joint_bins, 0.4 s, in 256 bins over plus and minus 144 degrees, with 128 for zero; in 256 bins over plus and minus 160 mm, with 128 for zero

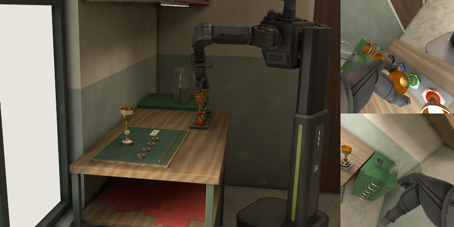R joints 143 88 -124 122 -91 70 -159, 441 -340 1184, 0 0 -100, 97 26 0, 81, tips 13 -10 103, 18 89 104, 3 90 105, -11 90 102, -24 88 86. L joints 99 55 -124 110 92 -48 -21, 439 220 943, -11 34 -93, -28 89 36, 65, tips 13 -1 105, 20 -78 105, 5 -78 105, -8 -34 54, -18 -33 49. Torso joints 802. Base. Camera -1011 2184 1394, 63 -74 -23, -76 -65 1

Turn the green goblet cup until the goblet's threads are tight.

128 128 128 128 128 128 128 255 128 128 128 128 128 128 128 128 128 128 128 128 128 128 128 126 129 131 133 109 119 186 204 128 128 128 128 128 128 128 128 128 128 128 128 127 128 129 127 128 128 128
